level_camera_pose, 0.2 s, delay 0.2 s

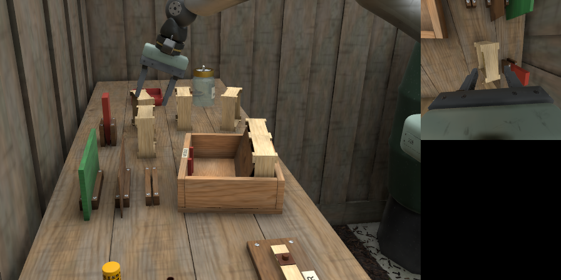R -145 290 1013, -35 94 -6, -93 -35 -11, 60. Camera 437, 0 37 93, 100 -1 0
R464572503465594494407465489060

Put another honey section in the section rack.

R463573503465593494407464489060
